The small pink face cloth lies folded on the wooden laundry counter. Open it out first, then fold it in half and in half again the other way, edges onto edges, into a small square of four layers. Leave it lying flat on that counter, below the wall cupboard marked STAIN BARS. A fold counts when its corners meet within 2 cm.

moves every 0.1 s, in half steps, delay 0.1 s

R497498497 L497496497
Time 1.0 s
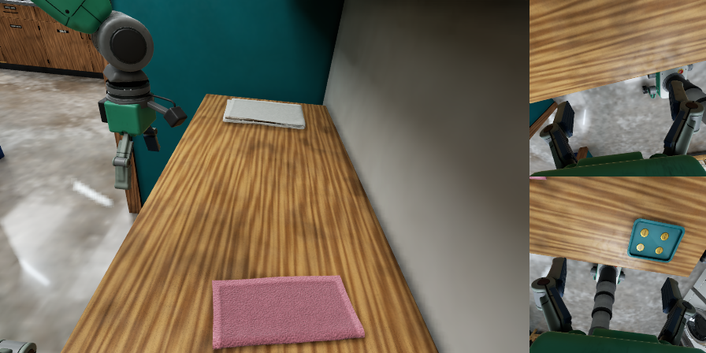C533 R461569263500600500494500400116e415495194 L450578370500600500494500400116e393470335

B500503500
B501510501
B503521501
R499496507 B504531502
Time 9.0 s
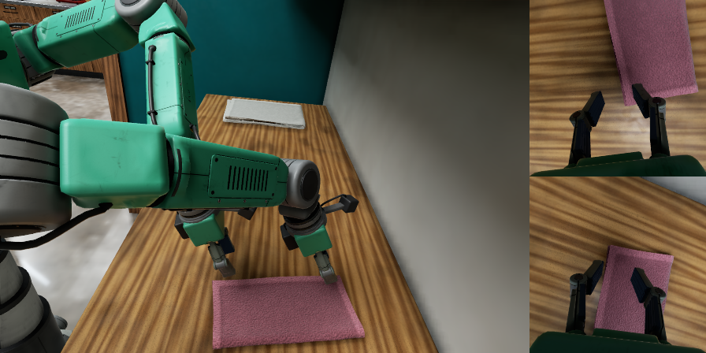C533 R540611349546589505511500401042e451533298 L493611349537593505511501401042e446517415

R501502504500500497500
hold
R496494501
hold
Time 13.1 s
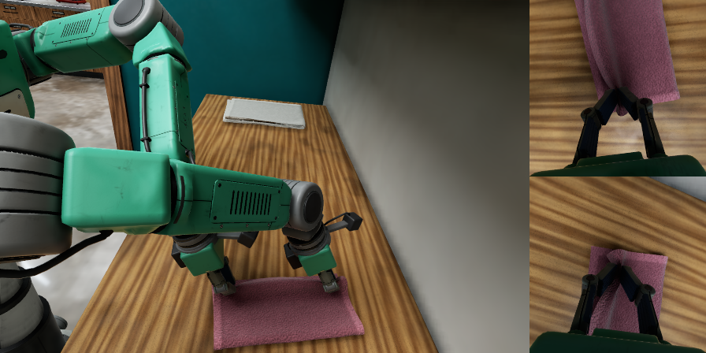C533 R543615344548588506511500401006e452536295 L495615338539592504512500401004e446523405

R497484494 L497484494
hold
hold
hold
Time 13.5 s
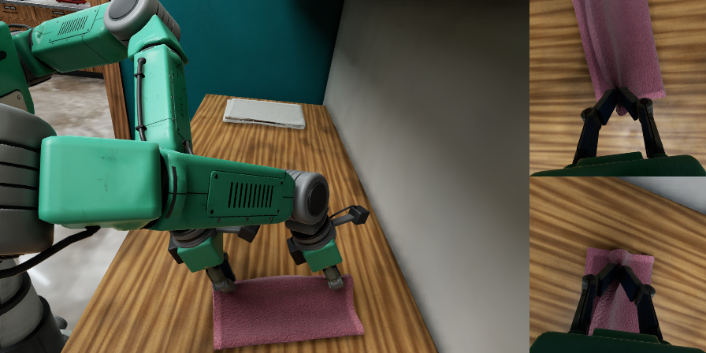C533 R543611341548588506512501401006e451533293 L495611336539592505512500401004e445522404

R496514510 L497516511
R496532518 L496534518
R495542523 L497542523
R494534520 L497536520500500500540
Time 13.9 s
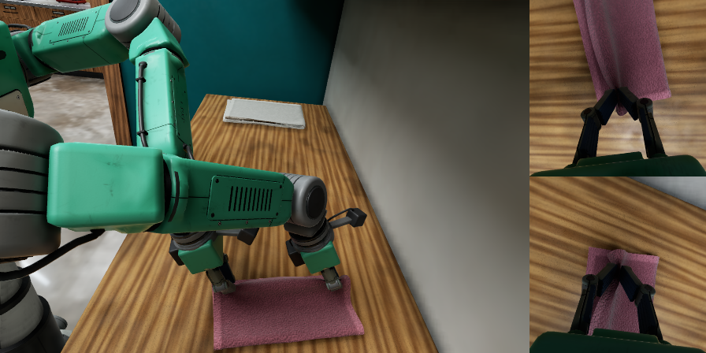C533 R543614343548588506511501401006e452536295 L494614337539592505512500401004e446523405

R494520511 L496520513500500500540
L496504504500500500540
L496496501500500500540
L496496501500500500537
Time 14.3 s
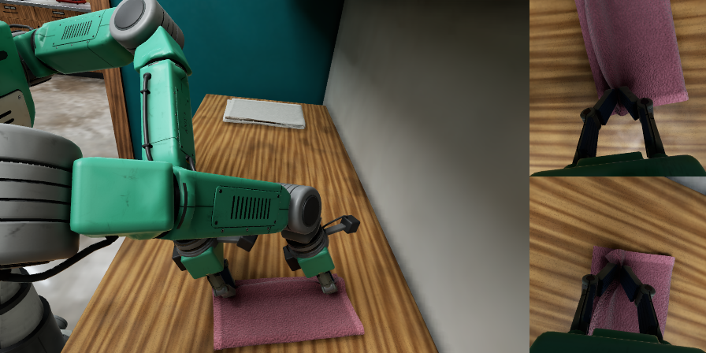C533 R543620346548588506511500401006e452539297 L494620340539592505512500401011e447525405

hold
L499496504
L497494511e507508513
L496492521
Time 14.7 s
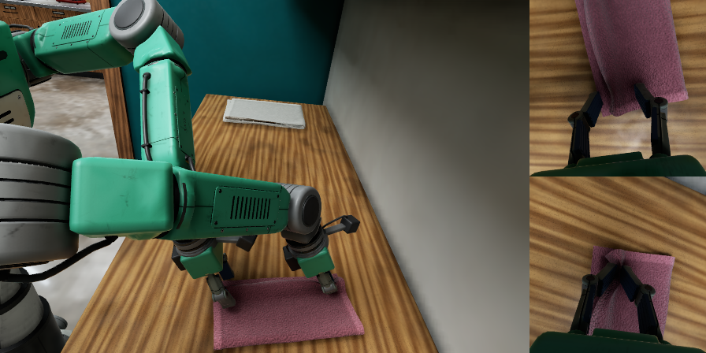C533 R543620346548588506511501401006e452539297 L494620340539592505512500401048e447525405

L495490525
L495484523500500500494
L497476514
L499470504
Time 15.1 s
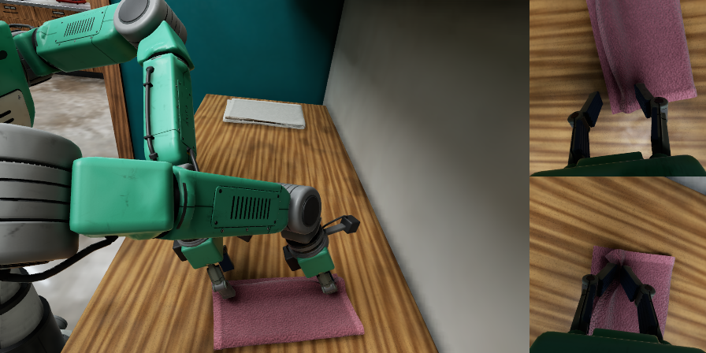C533 R543620346548588506511501401006e452539297 L494618344539592505512500401048e447522409

L499470499
L497474497
hold
hold
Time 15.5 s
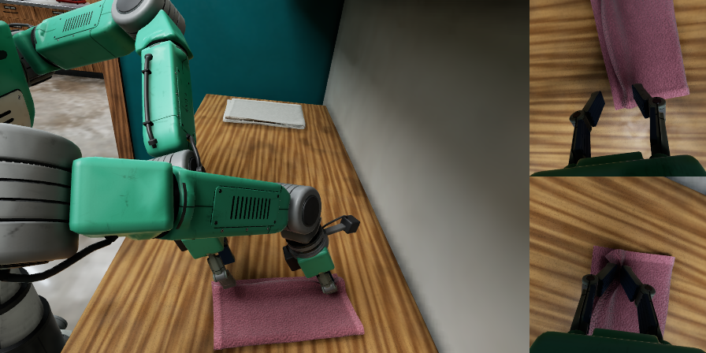C533 R543620346548588506511501401006e452539297 L494613344539592505512500401042e446519410

L499496501
hold
hold
hold
L499516496
